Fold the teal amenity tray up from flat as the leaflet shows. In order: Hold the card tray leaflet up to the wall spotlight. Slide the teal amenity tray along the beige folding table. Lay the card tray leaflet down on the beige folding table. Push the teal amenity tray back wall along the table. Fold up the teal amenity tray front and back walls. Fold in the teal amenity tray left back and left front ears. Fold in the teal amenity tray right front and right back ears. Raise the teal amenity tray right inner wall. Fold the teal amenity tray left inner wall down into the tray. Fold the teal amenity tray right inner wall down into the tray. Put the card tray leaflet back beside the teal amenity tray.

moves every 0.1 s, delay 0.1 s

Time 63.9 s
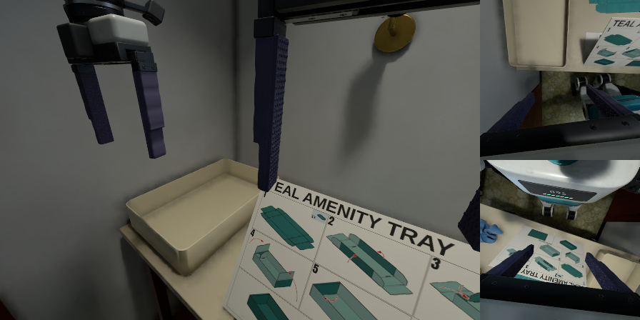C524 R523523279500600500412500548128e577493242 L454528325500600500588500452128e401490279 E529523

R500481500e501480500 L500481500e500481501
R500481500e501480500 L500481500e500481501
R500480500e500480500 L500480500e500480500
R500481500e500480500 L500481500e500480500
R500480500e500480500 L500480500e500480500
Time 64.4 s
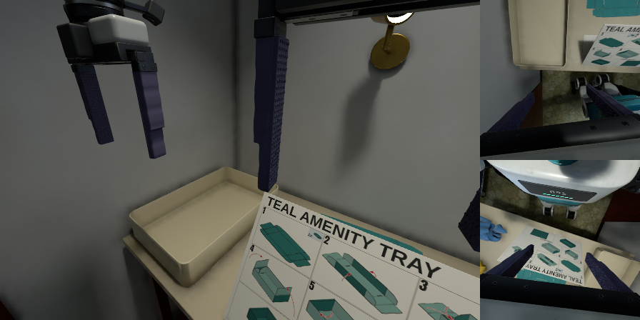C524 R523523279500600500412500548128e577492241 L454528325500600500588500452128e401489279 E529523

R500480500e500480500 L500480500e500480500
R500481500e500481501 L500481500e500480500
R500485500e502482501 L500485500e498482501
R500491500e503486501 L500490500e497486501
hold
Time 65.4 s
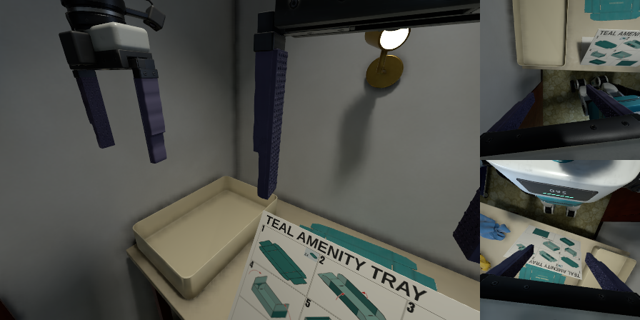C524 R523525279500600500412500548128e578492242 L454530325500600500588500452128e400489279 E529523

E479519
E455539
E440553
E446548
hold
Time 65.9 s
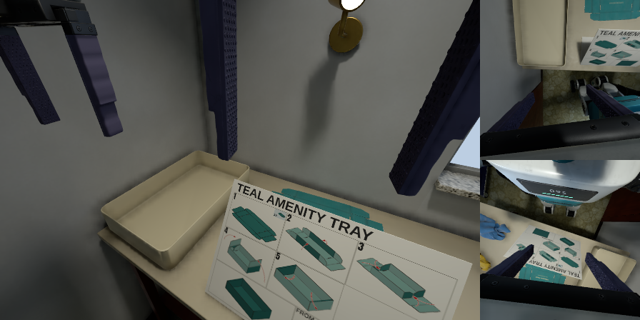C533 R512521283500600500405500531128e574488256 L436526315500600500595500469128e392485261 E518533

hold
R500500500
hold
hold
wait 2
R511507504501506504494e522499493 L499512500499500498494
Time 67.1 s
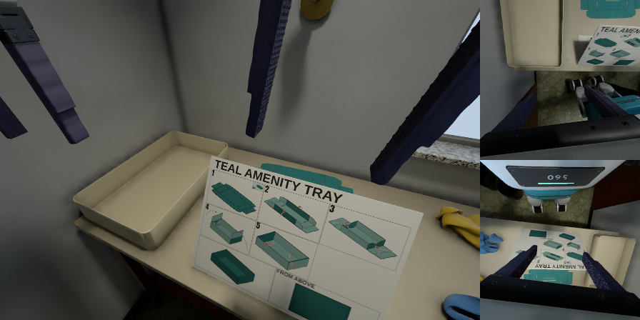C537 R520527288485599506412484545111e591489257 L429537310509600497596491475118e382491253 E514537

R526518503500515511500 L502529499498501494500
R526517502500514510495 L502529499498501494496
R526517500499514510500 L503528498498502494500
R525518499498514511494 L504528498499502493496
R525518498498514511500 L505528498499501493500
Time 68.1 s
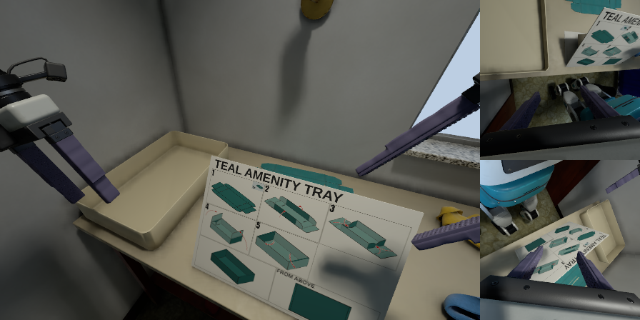C537 R546546287452586518458460581083e630517229 L434567308532594491590466472099e368522256 E514537

R522517494495512512500 L513525496499502493500
R522517494495512512495 L515525495499502493496
R521517494494511512500 L515525495498501493500
R519517495494511512495 L516523495498501492500
R518516495494510512500 L517523494498501492500
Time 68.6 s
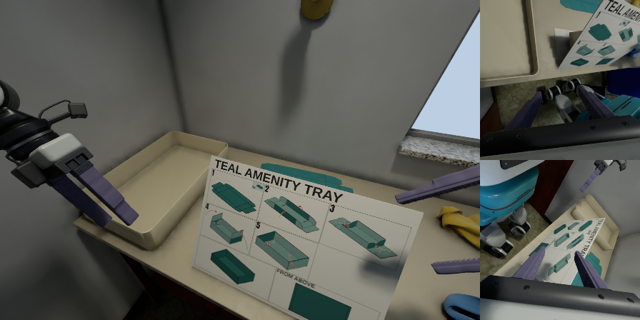C537 R559557284437574524491462592067e636531208 L442583306546588486583452471090e367545258 E514537

R518515495494510512494 L518522494499501492500
R517515495493510513500 L520520494499501492500
R516516495493509513494 L522519493499501492500
R516516495493509513500 L523518493499501492500
R516515496492509513494 L523517493499501493500
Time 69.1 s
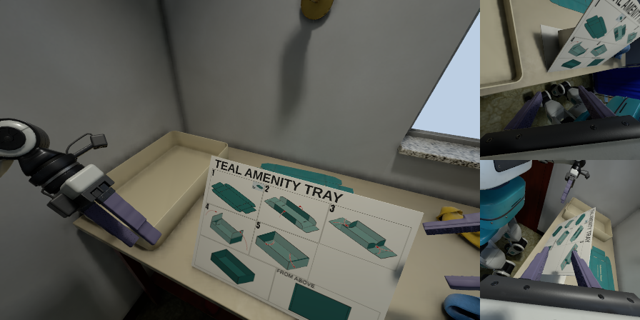C537 R568565281425560529516475595055e634538191 L453594302559579483574439471090e370563256 E514537

R514515497492508514500 L520514494499501494500
R513515498492507514500 L516510496499501495500
R512515499491507514500 L509505497
R511514500491507514500 L503501499500500499500
R510514500491506514500 L500500500
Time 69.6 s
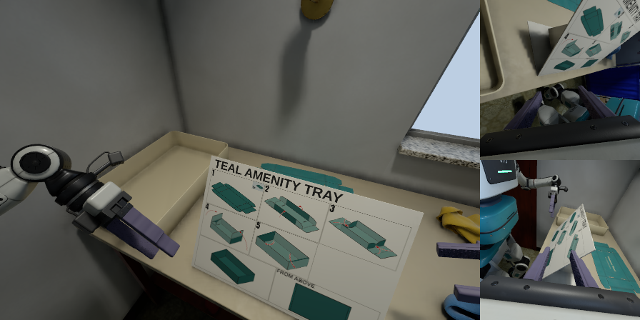C537 R576573280416543532534497594049e632540183 L461600299565573481568432471090e373570255 E514537

R509514501490506514500
R507513503490505514500
R506512504490504514500
R505512506490504514500
R503512507490504514500
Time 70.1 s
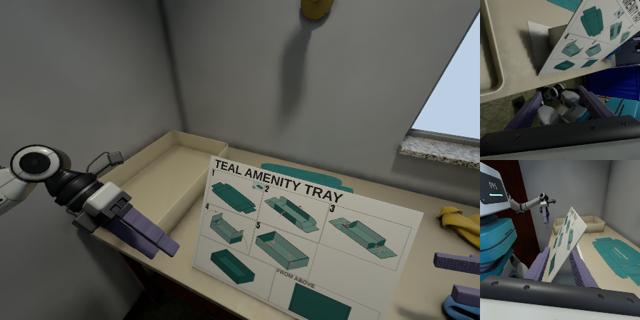C537 R580580281409525534540525588049e633540187 L461600300566573481567432471090e373570255 E514537

R502511509490503514500
R501511511491502514500
R499511513493502511500
R498510514495501507500
R498505509497500503500
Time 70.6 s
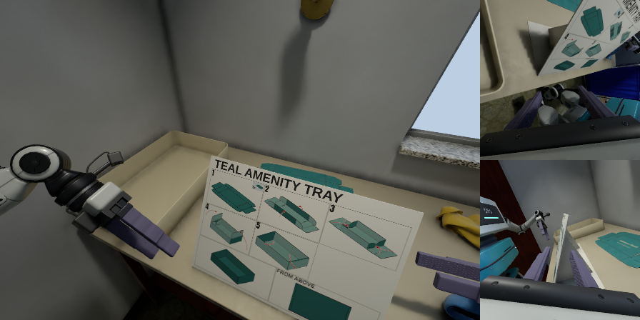C537 R580587287407508536535548580049e635542198 L461600300565573481567432471090e373570255 E514537

hold
R500500500
hold
E498502
E483516
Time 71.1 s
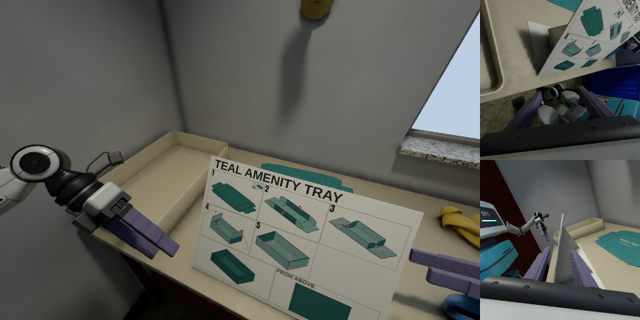C537 R580587289407508535534550579049e636543202 L461600300565573481567432471090e373570255 E514537

E462538
E446554
E450551
hold
hold
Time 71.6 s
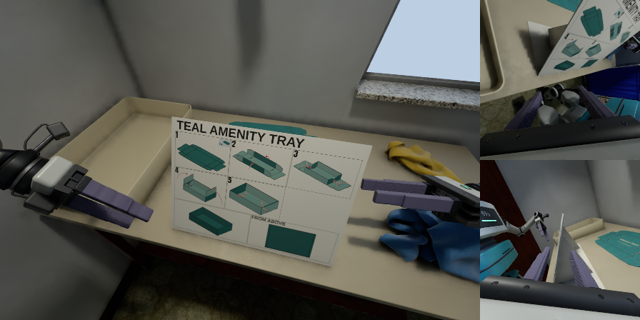C548 R567583304402508518519550584049e638539229 L448595293568573493572432484090e370566233 E503547

hold
hold
hold
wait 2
R481502503e500497507
R462503505
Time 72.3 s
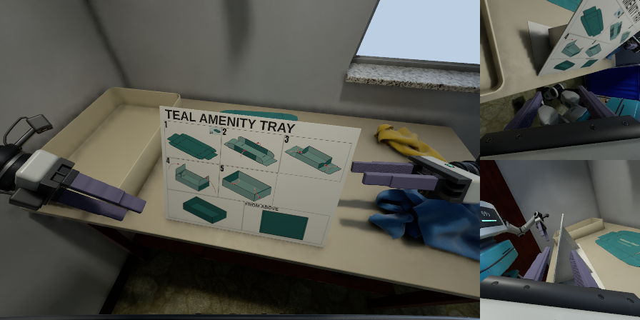C551 R562582309401508513515550585049e638537236 L445594291568573497572432488090e370565227 E500550

R458502506
R465503505500501500470
R476502503
R487501501
R495501501
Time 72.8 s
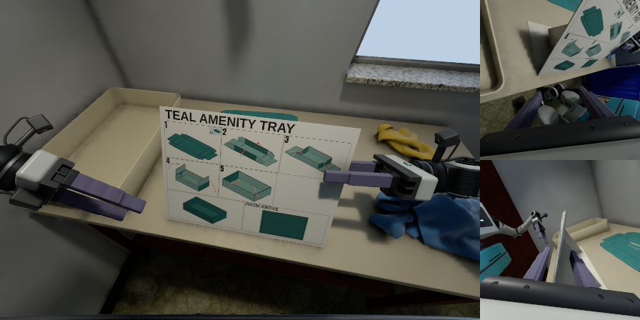C551 R545583311401507513515550585049e636538244 L445594291568573497572432488090e370565227 E500550

hold
R500500500
R500499500500500500480
hold
hold
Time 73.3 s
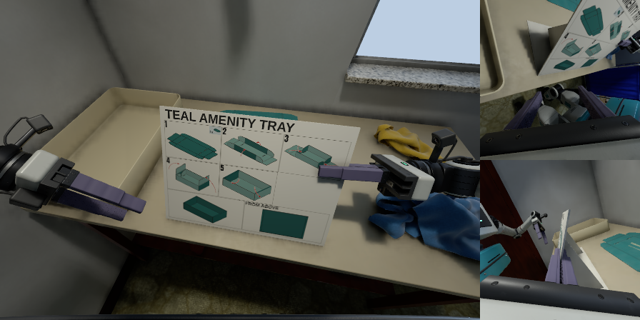C551 R543583311401507513515550585002e636538244 L445594291568573497572432488090e370565227 E500550

hold
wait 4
R501481506
R502462513500502500500
R501451518
R501452520500503503500 L502501501501500500500
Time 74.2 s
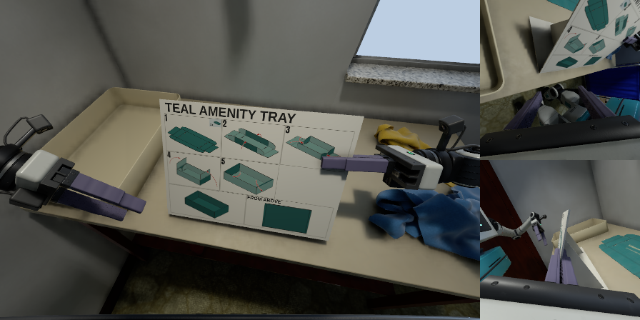C551 R544578313401510513516550585003e636536242 L445594291568573497572432488090e370565227 E500550

R502455522500503503500 L514505510505498504500
R503457524501503503500 L526509519510495508500
R504458528501504503500 L531510522513494510500
R503459531501504502500e495489513 L531509522514494510500
R503462532501504502500e494488518 L529508521514494510500
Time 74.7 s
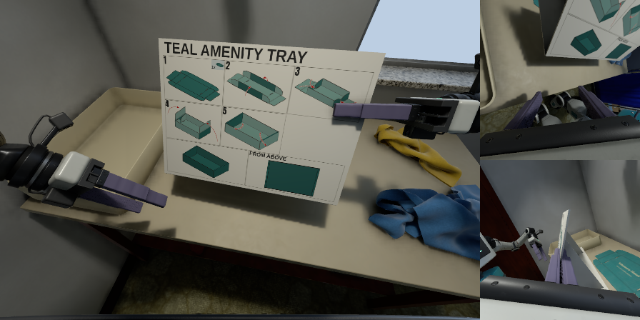C551 R545554325402509518521550584003e636533244 L453597297562578507578440485090e371566234 E500550

R503465534500505502500e493488519 L528508520513494510500
R504467537500506502500 L528508520513495510500
R505467539501506503500 L528508520513495511500
R505470540501505503500 L528508520512494511500
R505472542501506502500 L527507521512494511500
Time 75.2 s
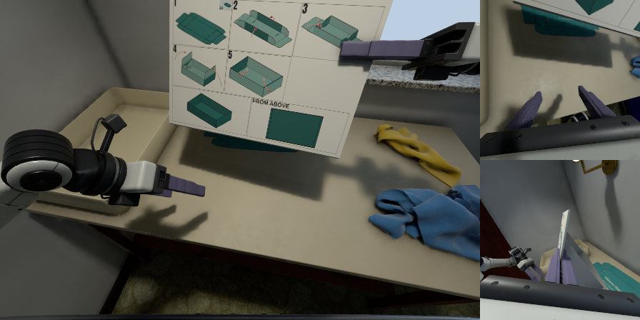C551 R547534346404509528528550582003e632526255 L470603309541584535591464481090e384579251 E500550

R505474543501506501500 L527507521512495512500
R505477542501506502500e482489526 L527507521512495512500
R504483533501505502500 L527507522512494512500
R502489522501504502500 L527507522511494511500
R501494510 L525505519508496509500
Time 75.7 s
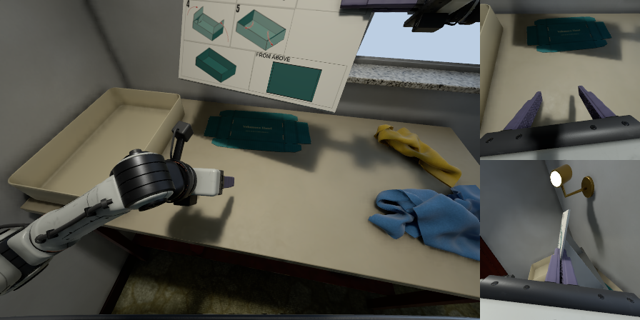C551 R550521368407509536536550579003e623520269 L485607320517581556598489486090e408587269 E500550

L520504516505498506500
L511503510503499503500
R500499499
R500499499501500502500 L501500500
hold
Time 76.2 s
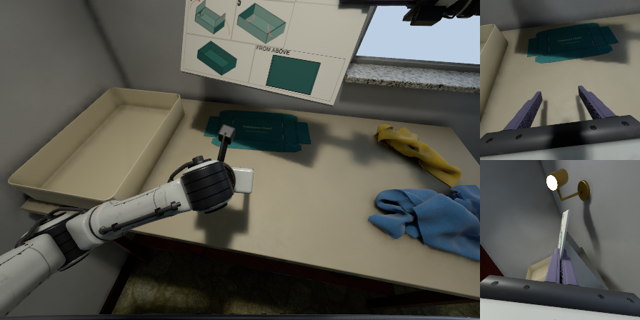C551 R550520371408509538537550578003e621519271 L494609327506577564599501490090e421588275 E500550

Le497498502
Le492488510
R500498500501500502500 Le489478517
L500499500e488473520
R500499500 Le489471519
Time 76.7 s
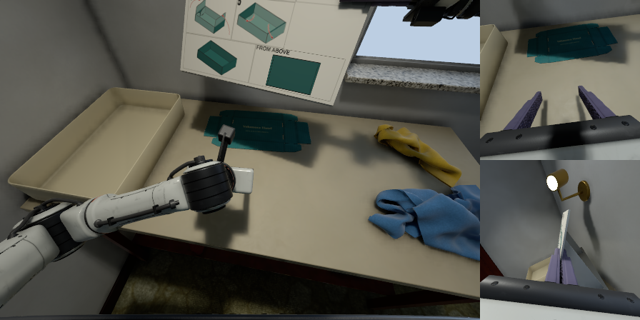C551 R550520371408508538537550578003e621520271 L494609327506577564599500489090e419583279 E500550

Le491470518
Le492469517
R500499499500500502500 Le494469516
Le496467515
L502500506500500499500e499469513
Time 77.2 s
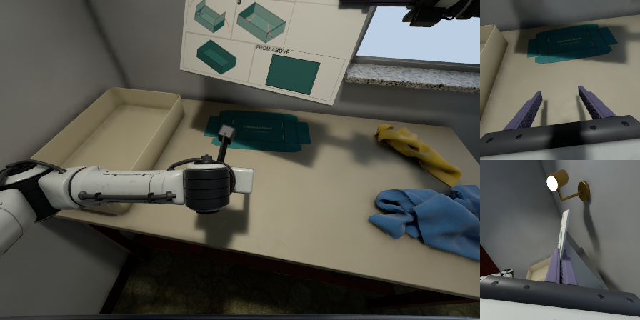C551 R550520371408508538537550578003e621520271 L494609327506577564599500489090e415566289 E500550

L509499524503500499500e505481510
L515500541505500499500e512493507
L517503549504501500500e516498506
L518506550504501500500e518501505
L518508549504500499500e521501505
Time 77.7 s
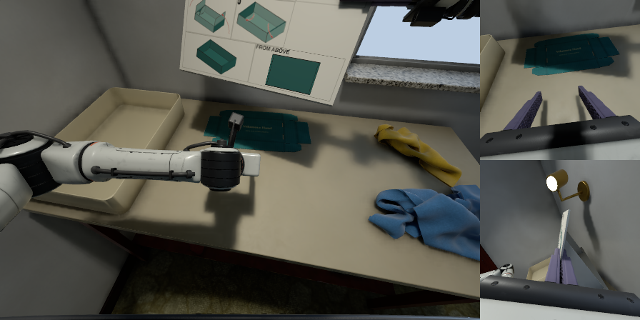C551 R550520371408508538537550578003e622520270 L499610343507573568599500490090e419557294 E500550

L517509548503500499500e523501505
R500499500 L517510549503501499500e525502504
L518511549504501499500e528503503
L518512548
L517513547503501500500
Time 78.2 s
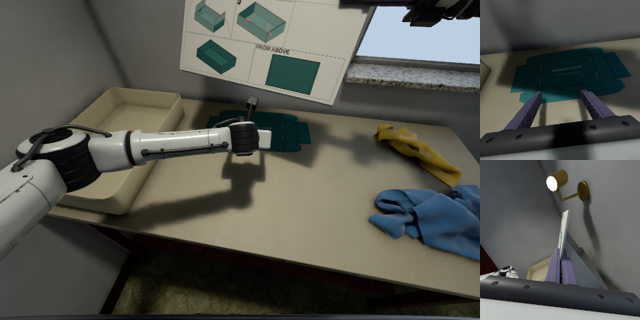C551 R550520371408508538537550578003e622520271 L509615370507569572599500490090e433558297 E500550

L517513546504501500500
L516514543504500499500
L513514535505500499500
L511514527505501499500
L507513517504501500500
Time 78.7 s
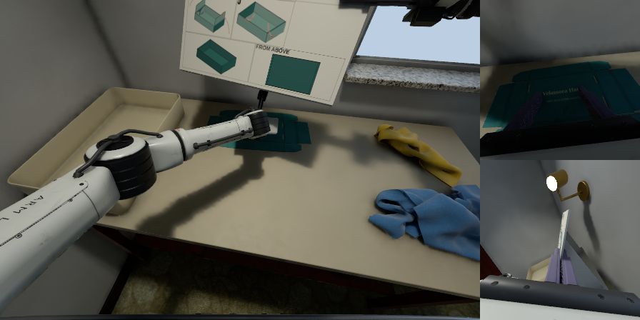C551 R550520371408508538537550578003e621520270 L517622394508564576599500490090e456560295 E500550

L503512506
L501508500
hold
L499507498
hold
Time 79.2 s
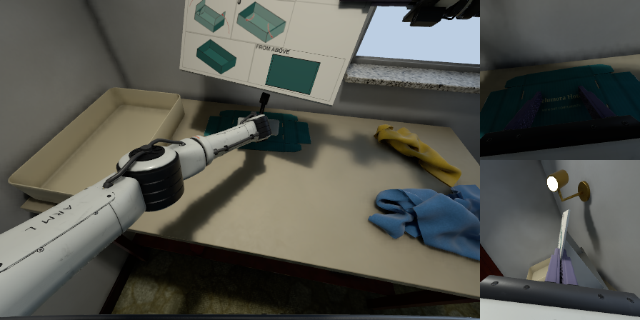C551 R550520371408508538537550578003e622520271 L519625399509561579599500489090e467561291 E500550

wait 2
L499505498
L497505491497500500500
L493505481e467502511
L490505473496499500500e461502509
L489505469495500501500
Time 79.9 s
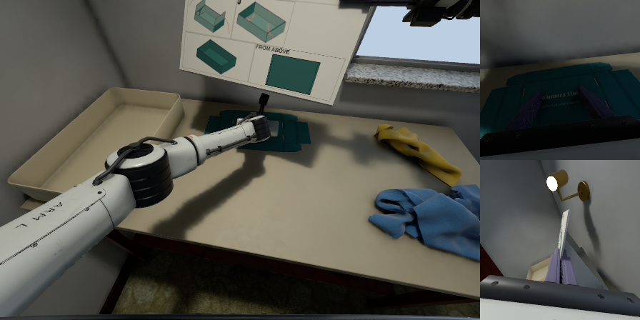C551 R550520371408508538536550578003e621520271 L518625396509562578599500489090e459562293 E500550

L489505467495500501500
L488505467495500500500
L488505466495500501500
L489505465494499501500e476502499
L489505465494499500500e478499500
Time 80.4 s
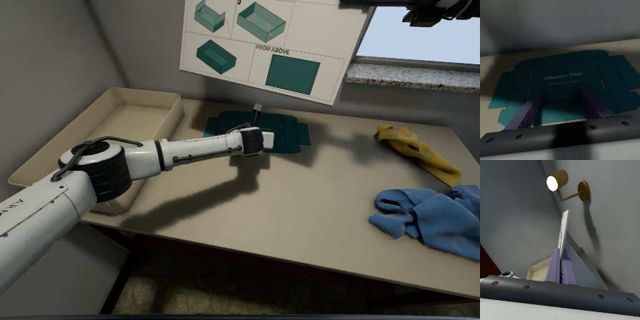C551 R550520371408508538536550578003e621520271 L513625381509566575599500489090e441563295 E500550

L488505465495500501500
L488505466495500501500
L489504467495500500500
L489504466495500500500
L489505466494499501500e485501497
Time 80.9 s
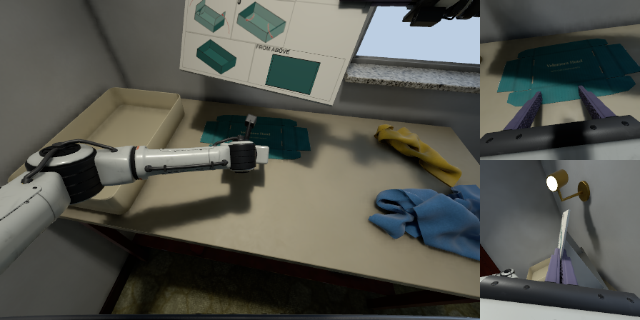C551 R550520371408508538536550578003e621520271 L506625361508571570599500489090e430564294 E500550

L489504467494499501500e487500497
L491504472e488501497
L494502480496500500500
L496502488
hold
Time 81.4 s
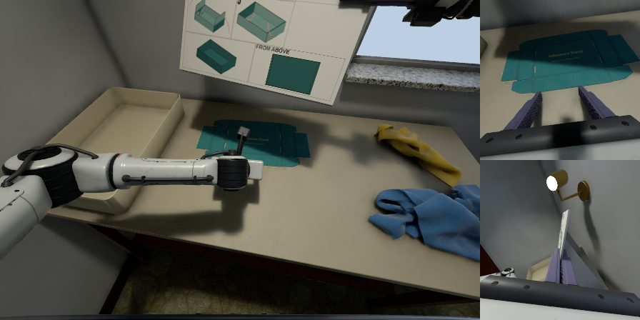C551 R550520371408508538537550578003e621520271 L502626347507576565599500489090e423564293 E500550

hold
hold
L506495516503499500500
L512488535507499499500
L516488546507500499500
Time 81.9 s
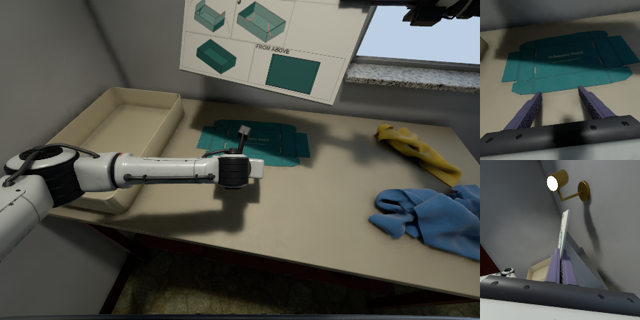C551 R550520371408508538537550578003e622520271 L503625351507574567599500489090e424564293 E500550

L516493546506500499500e523494506
L516496546506500499500e526495505
L516499545506500499500e527499502
L514504539507501499500e526504500
L511508530507501499500e522506498
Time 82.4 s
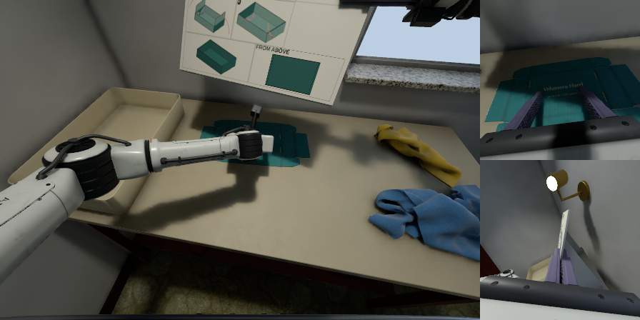C551 R550520371408508538537550578003e621520271 L511623375508566574599500490090e437562296 E500550

L506509516505500499500
L502508505
L500506500
hold
hold
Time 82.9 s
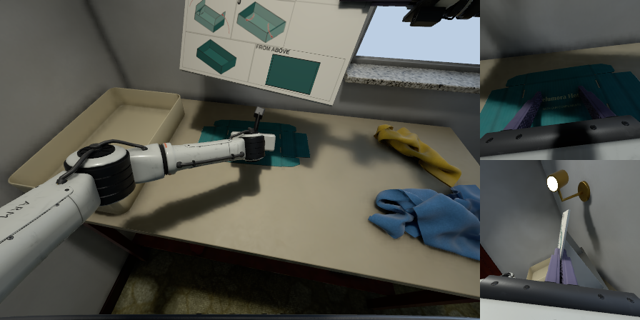C551 R550520371408508538537550578003e622520271 L514625382508561579599500489090e444564295 E500550

L499505499
L499504496
L495504485497500500500
L491504474496500500500
L489504468496500501500
L489504467495500501500e479500499
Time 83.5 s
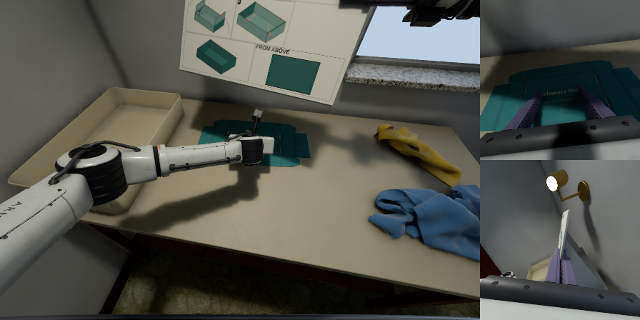C551 R550520371408508538536550578003e621520271 L512625378508562578599500489090e439565294 E500550

L488504467495500500500e480499499
L488504468495500500500
L488504466495500501500
L488504465495500501500
L489504466495500500500e485501496
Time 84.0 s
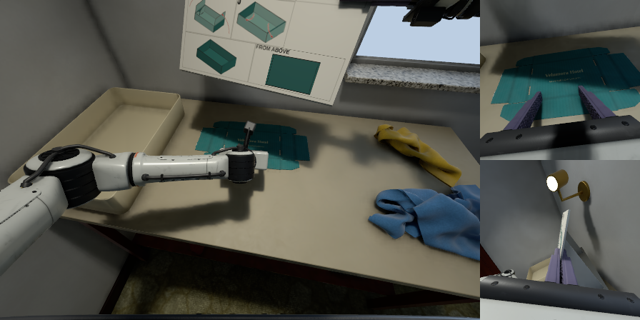C551 R550520371408508538536550578003e621520271 L507625361508567574599500489090e428565293 E500550

L489504467495499500500
L489504467494499501500
L488504467494500501500
L488504466495500500500
L489502468496500500500e489501496
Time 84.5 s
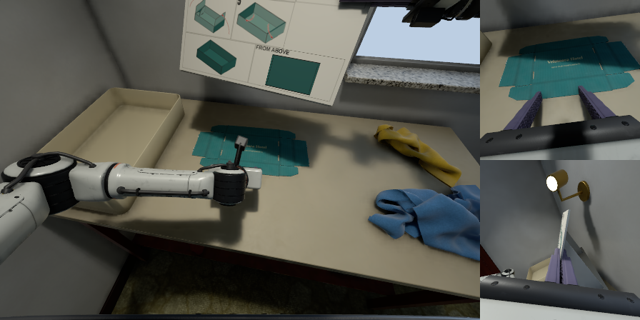C551 R550520371408508538536550578003e621520271 L500626341508573568599500489090e420567291 E500550

L491502471496499501500
L492502477495499501500
L495502486
hold
hold
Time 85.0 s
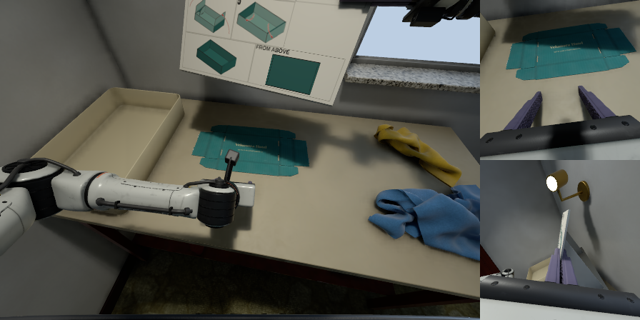C551 R550520371408508538537550578003e621520271 L496626329507576564599500489090e416567289 E500550

hold
L506495515502500500500
L512489533505500499500
L516488544506500499500e514491509
L516493544505500499500e516491509
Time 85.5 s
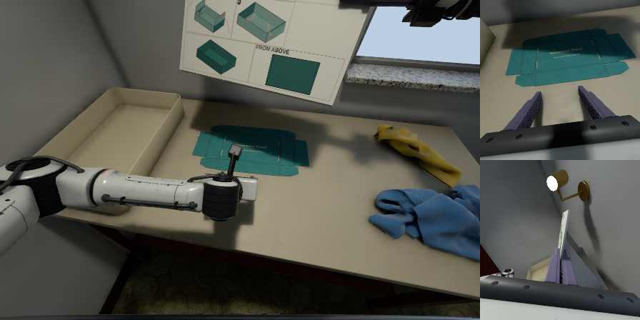C551 R550520371408508538537550578003e622520271 L498624336508574567599500489090e418567290 E500550

L516495544505501499500e518494508
L515497544505501499500e519497506
L515499544505501499500e521498505
L516501543505501499500e523499504
L513504537506501499500e521503502
